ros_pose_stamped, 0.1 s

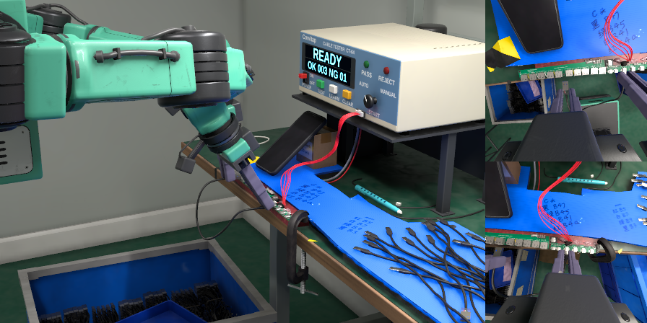R 534 116 11, 51 -2 -86, -3 -100 0, 8. L 518 242 23, 14 -1 -99, -4 -100 0, 11. Camera -1 -948 497, 40 86 -33, 91 -42 -1
right_pose: {position: {x: 0.5335, y: 0.1157, z: 0.0115}, orientation: {x: 0.964, y: -0.015, z: 0.265, w: 0.006}}
right_gripper: {position: 0.0079}
left_pose: {position: {x: 0.5185, y: 0.2417, z: 0.0234}, orientation: {x: 0.997, y: -0.017, z: 0.071, w: 0.003}}
left_gripper: {position: 0.0112}

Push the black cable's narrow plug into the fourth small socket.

right_pose: {position: {x: 0.5353, y: 0.1158, z: 0.0123}, orientation: {x: 0.963, y: -0.015, z: 0.268, w: 0.004}}
right_gripper: {position: 0.0219}
left_pose: {position: {x: 0.5181, y: 0.2420, z: 0.0234}, orientation: {x: 0.997, y: -0.017, z: 0.071, w: 0.003}}
left_gripper: {position: 0.0000}
